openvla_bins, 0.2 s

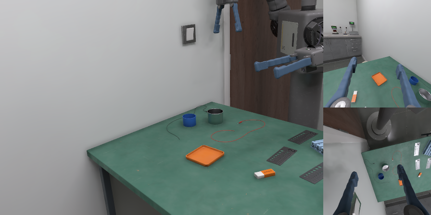R 308 -364 1362, 6 97 25, 57 17 -80, 124. L 334 -121 915, -96 29 -2, -10 -26 96, 124. Camera 535, -8 -94 -34

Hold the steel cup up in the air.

136 151 107 108 111 127 255 128 128 128 128 128 128 255
